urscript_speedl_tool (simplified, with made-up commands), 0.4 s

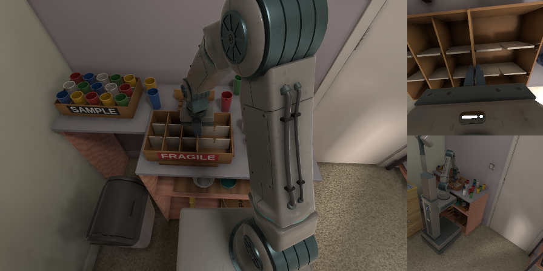R -22 611 448, 0 100 1, 100 0 -4, 3. Base. Head 0 54. Camera 685, 0 81 58, 100 0 0

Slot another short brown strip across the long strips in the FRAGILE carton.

speedl(in_tool([0.000, 0.000, 0.041, 0.00, 0.00, 0.00]), a=5)
rq_move(255)
set_base([0.000, 0.000, 0.000])
set_head([0.00, 0.00])
